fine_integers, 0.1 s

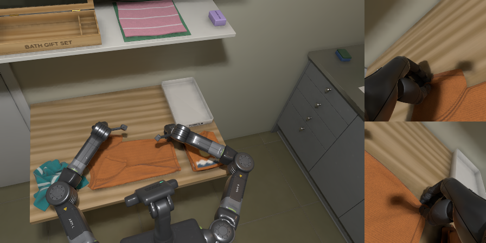R 663 -189 14, 2 0 -100, 100 0 2, 0, tips 16 44 122, 22 58 125, 4 56 124, -13 52 122, -28 54 109. L 757 116 15, 2 -1 -100, -100 0 -2, 0, tips 16 -45 121, 21 -59 125, 4 -56 124, -13 -54 122, -27 -56 109. Base. Camera -161 124 1244, 58 -26 -77, -31 -95 9
66316,-18921,1398,22139,22075,313,0,1636,4411,12194,2184,5786,12509,403,5557,12403,-1265,5235,12175,-2795,5447,10940,75691,11601,1483,-22148,22102,-334,0,1572,-4533,12095,2087,-5941,12469,401,-5616,12394,-1265,-5426,12163,-2720,-5597,10934,0,0,0

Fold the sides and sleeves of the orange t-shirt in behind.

66390,-18823,1248,22148,22084,304,0,1892,6569,11067,1967,4260,11872,465,4986,12099,-1266,5273,12178,-2795,5347,10940,75573,11579,1537,-22172,22141,-198,0,1843,-6538,11081,2009,-4409,11865,433,-5089,12163,-1266,-5467,12162,-2704,-5588,10934,3,2,1
